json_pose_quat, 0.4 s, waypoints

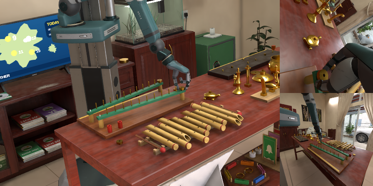R 134 597 868, 15 1 -99, -6 100 0, 13, tips 15 26 125, 15 66 125, 7 43 74. Base. Camera 1891 1069 1551, -87 -34 -36, -33 94 -10
{"arm": {"position": [0.134, 0.597, 0.868], "rotation": [0.075, -0.030, 0.997, 0.004], "gripper": 0.013, "thumb": [0.015, 0.026, 0.125], "index": [0.015, 0.066, 0.125], "middle": [0.007, 0.043, 0.074]}, "base": [0.000, 0.000, 0.000]}

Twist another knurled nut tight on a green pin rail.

{"arm": {"position": [0.133, 0.597, 0.868], "gripper": 0.000, "thumb": [0.016, 0.037, 0.122], "index": [0.017, 0.054, 0.123], "middle": [0.007, 0.043, 0.070]}}
